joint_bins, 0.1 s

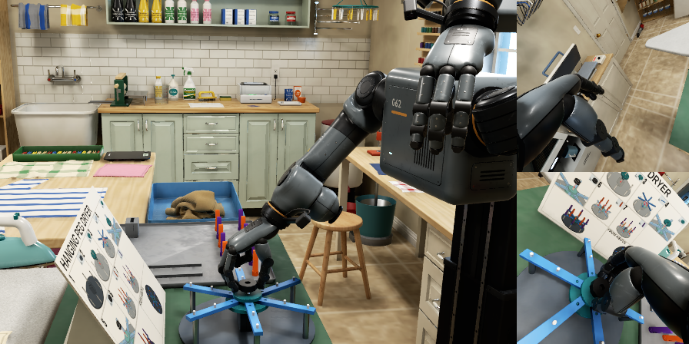R joints 28 29 -62 118 2 -97 84, 474 -24 100, -2 2 -100, 98 -22 -2, 35, tips 16 20 124, 26 72 125, 6 71 124, -14 42 57. L joints 69 147 -38 144 108 -79 71, 362 398 480, -1 0 -100, -73 -69 0, 96, tips 17 13 122, 29 -106 123, 6 -107 125, -18 -107 121. Torso joints 803. Base. Camera 808 1005 605, -31 -92 -24, -95 32 2

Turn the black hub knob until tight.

130 144 127 135 139 154 102 117 128 126 128 128 129 128 128 130 128 128 128 130 128 128 129 128 128 128 128 255 128 128 128 128 128 128 128 128 128 128 128 128 128 128 128 128
